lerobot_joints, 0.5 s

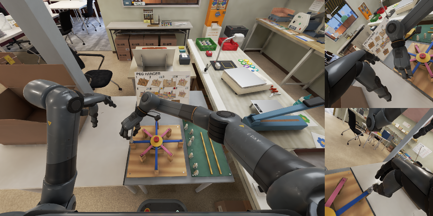R joints 63 11 -77 48 -55 66 85, 449 167 170, -16 16 -97, -54 81 22, 19, tips 17 29 123, 25 63 124, 6 67 125, -13 41 61. L joints 6 19 4 140 31 -107 2, 460 254 342, -1 1 -100, -94 34 1, 96, tips 17 13 122, 29 -106 123, 6 -107 125, -18 -107 121. Torso joints 747. Base. Head 0 49. Camera 129 1 756, 66 0 -75, 0 -100 0
{"right_j1.pos": 62.5, "right_j2.pos": 11.1, "right_j3.pos": -77.5, "right_j4.pos": 47.9, "right_j5.pos": -55.2, "right_j6.pos": 66.4, "right_j7.pos": 85.1, "right_grip.pos": 20, "right_thumb_x.pos": 16.8, "right_thumb_y.pos": 29.5, "right_thumb_z.pos": 122.7, "right_index_x.pos": 24.9, "right_index_y.pos": 62.7, "right_index_z.pos": 124.0, "right_middle_x.pos": 5.6, "right_middle_y.pos": 67.2, "right_middle_z.pos": 124.6, "right_ring_x.pos": -13.3, "right_ring_y.pos": 41.4, "right_ring_z.pos": 61.0, "left_j1.pos": 6.1, "left_j2.pos": 19.5, "left_j3.pos": 3.6, "left_j4.pos": 140.1, "left_j5.pos": 30.5, "left_j6.pos": -106.6, "left_j7.pos": 2.1, "left_grip.pos": 100, "left_thumb_x.pos": 16.9, "left_thumb_y.pos": 12.6, "left_thumb_z.pos": 122.0, "left_index_x.pos": 29.1, "left_index_y.pos": -106.0, "left_index_z.pos": 123.5, "left_middle_x.pos": 5.6, "left_middle_y.pos": -106.9, "left_middle_z.pos": 124.6, "left_ring_x.pos": -18.0, "left_ring_y.pos": -107.0, "left_ring_z.pos": 121.0, "t1.pos": 747.0, "forward.pos": 0.0, "left.pos": 0.0, "turn_left.pos": 0.0, "pan.pos": -0.1, "tilt.pos": 48.6}

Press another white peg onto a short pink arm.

{"right_j1.pos": 53.6, "right_j2.pos": 37.8, "right_j3.pos": -73.7, "right_j4.pos": 75.1, "right_j5.pos": -58.9, "right_j6.pos": 50.3, "right_j7.pos": 99.5, "right_grip.pos": 21, "right_thumb_x.pos": 16.8, "right_thumb_y.pos": 29.5, "right_thumb_z.pos": 123.4, "right_index_x.pos": 24.9, "right_index_y.pos": 64.8, "right_index_z.pos": 124.1, "right_middle_x.pos": 5.6, "right_middle_y.pos": 63.9, "right_middle_z.pos": 124.6, "right_ring_x.pos": -13.3, "right_ring_y.pos": 40.0, "right_ring_z.pos": 66.4, "left_j1.pos": 6.0, "left_j2.pos": 19.5, "left_j3.pos": 3.7, "left_j4.pos": 140.1, "left_j5.pos": 30.6, "left_j6.pos": -106.6, "left_j7.pos": 2.0, "left_grip.pos": 100, "left_thumb_x.pos": 16.8, "left_thumb_y.pos": 12.6, "left_thumb_z.pos": 122.0, "left_index_x.pos": 29.1, "left_index_y.pos": -106.0, "left_index_z.pos": 123.5, "left_middle_x.pos": 5.6, "left_middle_y.pos": -106.9, "left_middle_z.pos": 124.6, "left_ring_x.pos": -18.0, "left_ring_y.pos": -107.0, "left_ring_z.pos": 121.0, "t1.pos": 746.9, "forward.pos": 0.0, "left.pos": 0.0, "turn_left.pos": 0.0, "pan.pos": -0.1, "tilt.pos": 48.6}
